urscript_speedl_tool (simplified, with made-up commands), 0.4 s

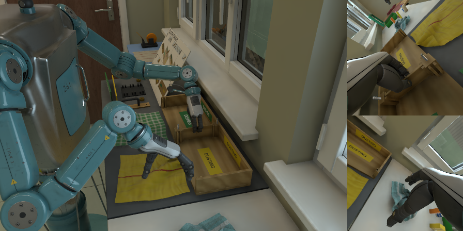R -30 546 605, 0 100 0, 100 0 2, 96, tips 15 -12 123, 21 106 124, 4 106 125. L 73 673 1018, 4 100 -1, -26 2 97, 2, tips 14 -39 124, 21 -56 125, 4 -57 125. Base. Camera 735, -1 51 86, 100 2 0

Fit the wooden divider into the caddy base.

right: speedl(in_tool([0.000, 0.000, 0.000, 0.00, 0.00, 0.00]), a=5)
right: rq_move(0)
right: set_thumb([0.000, 0.000, 0.000])
right: set_index([0.000, 0.000, 0.000])
right: set_middle([0.000, 0.000, 0.000])
left: speedl(in_tool([0.000, 0.000, 0.000, 0.00, 0.00, 0.00]), a=5)
left: rq_move(222)
left: set_thumb([0.001, 0.014, 0.001])
left: set_index([0.000, -0.012, 0.000])
left: set_middle([0.000, -0.014, 0.003])
set_base([0.000, 0.000, 0.000])
